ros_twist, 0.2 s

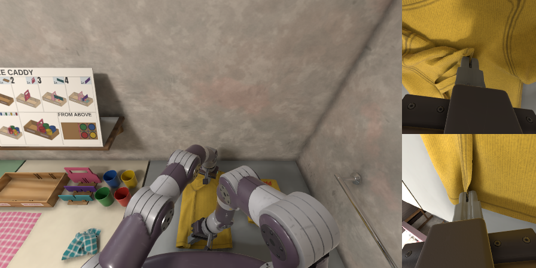R 257 43 808, -11 56 -82, -1 -82 -57, 2. L 543 -36 816, 1 0 -100, -37 -93 0, 2. Base. Camera 25 0 1666, 72 0 -70, 0 -100 0

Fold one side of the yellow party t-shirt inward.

right_twist: {linear: {x: 0.002, y: -0.015, z: 0.035}, angular: {x: 0.00, y: 0.00, z: 0.00}}
right_gripper: {position: 0.023}
left_twist: {linear: {x: -0.016, y: -0.037, z: 0.027}, angular: {x: 0.00, y: 0.00, z: 0.00}}
left_gripper: {position: 0.025}
cmd_vel: {linear: {x: 0.000, y: 0.000}, angular: {z: 0.00}}
